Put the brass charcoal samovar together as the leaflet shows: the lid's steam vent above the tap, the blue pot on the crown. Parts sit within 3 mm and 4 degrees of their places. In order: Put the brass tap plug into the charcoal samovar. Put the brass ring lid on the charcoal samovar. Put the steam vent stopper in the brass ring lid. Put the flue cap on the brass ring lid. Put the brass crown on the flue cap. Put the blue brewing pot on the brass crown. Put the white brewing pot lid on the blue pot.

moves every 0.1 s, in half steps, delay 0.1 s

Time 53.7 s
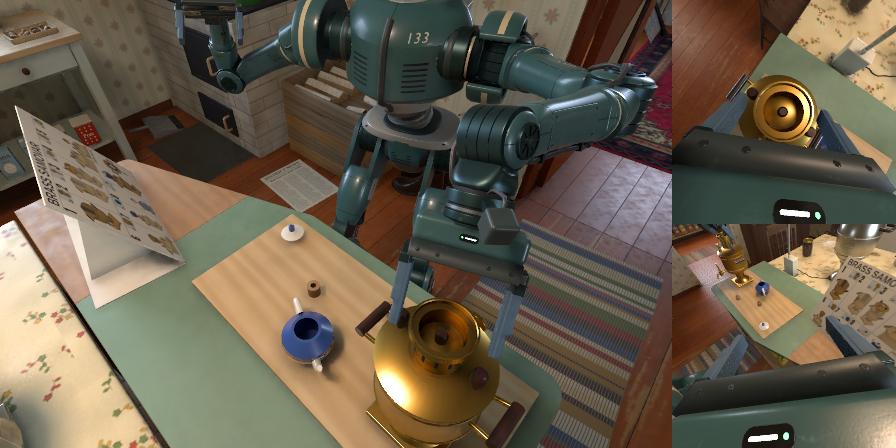C545 R428578470511545412403487481110e418626535 L524601307477581446408500539098e594573382

L496454504500500500512
L476436518
L452434532500502500500
L429456549499504499500
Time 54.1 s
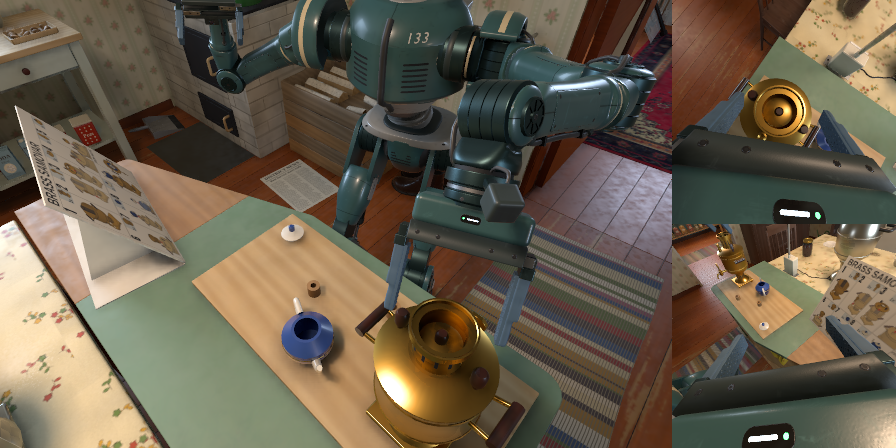C545 R428578470511545412403487481110e418626535 L523593308477581446408500539110e592570382

L416486559499504499500
L411516560499506501500
L414534557499506501500e463500499
L417548557499506501500
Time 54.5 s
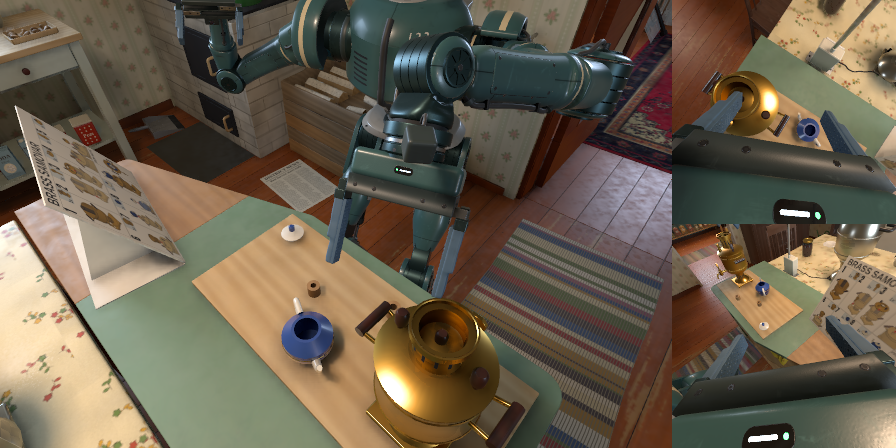C545 R428578470511545412403488481110e418626535 L506588319476581446409501542110e583566383

L420554557499508501500
L427564552499508501500
L432574546499508501500
L445586537499508501500
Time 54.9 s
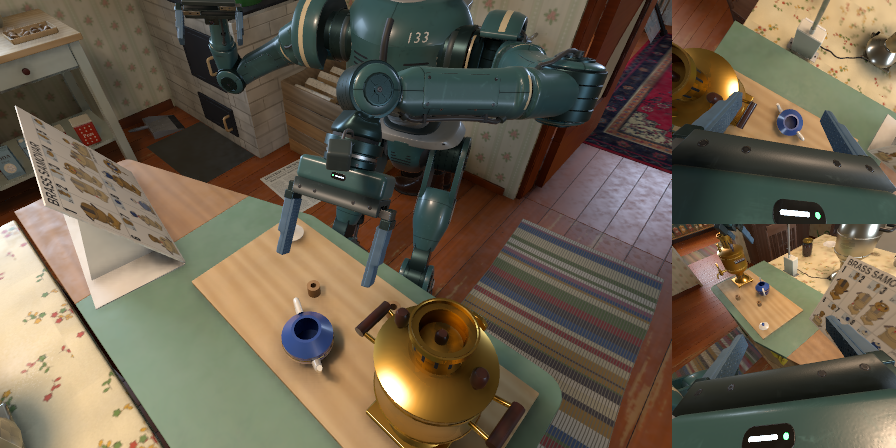C545 R428578470511545412403487481110e418626535 L489600331472580447412501547110e575569382

L459596528499508501500
L477604517499506501500
L488608508499506501500
L496602502500506500500
